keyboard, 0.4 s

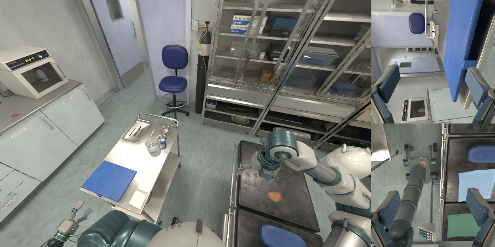R 270 537 214, 0 100 0, 96 0 -28, 96. L -559 877 182, 30 14 94, -4 99 -14, 96. Base. Head 16 47. Camera 1852, 0 73 68, 100 0 0

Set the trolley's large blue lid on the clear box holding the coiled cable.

L> d1 f4 w2 x39
